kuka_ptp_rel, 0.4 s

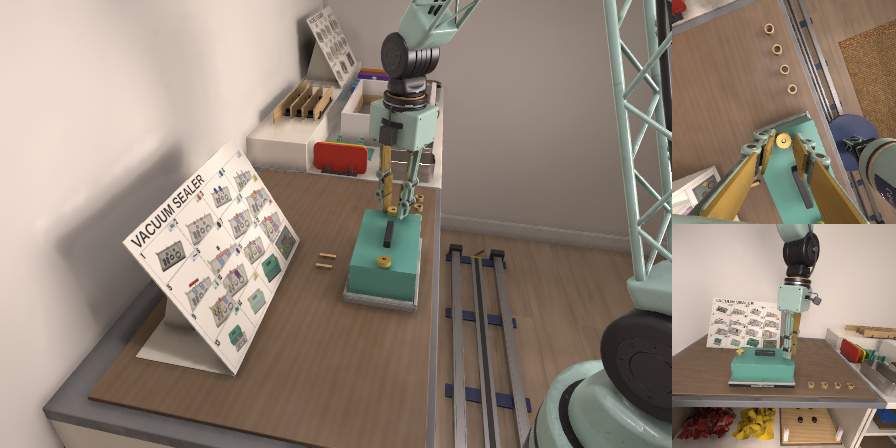R joints 47 22 122 0 37 72, 438 -440 136, 0 0 -100, -88 47 0, 36. Torso joints 69. Base. Camera 383 480 674, 17 -82 -55, -98 -22 2

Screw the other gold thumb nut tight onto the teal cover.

PTP_REL {A1 0.11, A2 0.06, A3 -0.11, A4 0.35, A5 0.18, A6 -35.72}
